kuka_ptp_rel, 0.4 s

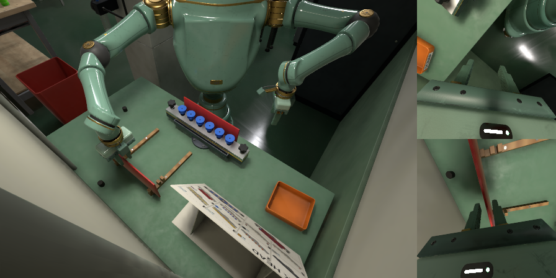R joints 83 45 -83 68 114 -103 5, 562 -360 997, 1 -1 -100, -76 64 -1, 26. L joints 110 49 -116 119 -113 86 -57, 399 217 1032, 0 0 -100, -99 17 0, 56. Torso joints 398. Base. Camera 954 -85 1657, -58 4 -81, 4 100 2

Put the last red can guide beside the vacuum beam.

R: PTP_REL {A1 -2.64, A2 -0.81, A3 0.31, A4 -1.53, A5 -2.50, A6 3.38, A7 -1.85}
